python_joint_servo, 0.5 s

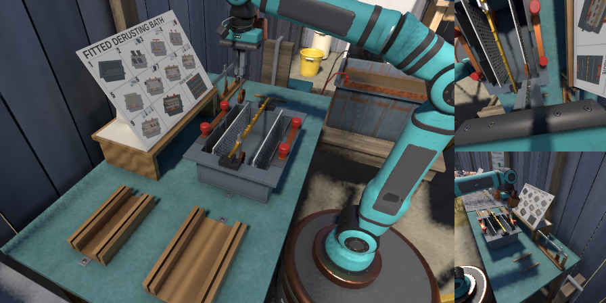R joints -6 -9 88 0 101 89, 547 53 277, 0 -1 -100, 99 12 0, 5. Base. Camera 164 759 639, 39 -65 -65, -86 -52 0
arm.servo_j([-0.111, -0.149, 1.530, -0.008, 1.757, 1.557])
arm.gripper.move(0.005)
base.move(0.000, 0.000, 0.000)

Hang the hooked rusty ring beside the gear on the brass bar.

arm.servo_j([-0.370, -0.262, 1.619, 0.000, 1.783, 1.818])
arm.gripper.move(0.000)
